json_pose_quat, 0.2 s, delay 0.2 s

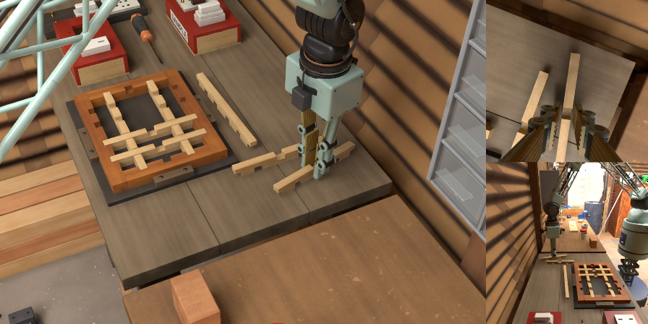R 790 320 31, 0 0 -100, 23 -97 0, 23. Camera 282 -473 955, 29 65 -70, 91 -41 -1
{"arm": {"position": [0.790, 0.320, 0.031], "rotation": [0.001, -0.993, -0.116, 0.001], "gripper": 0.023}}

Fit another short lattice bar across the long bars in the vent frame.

{"arm": {"position": [0.790, 0.320, 0.032], "gripper": 0.001}}
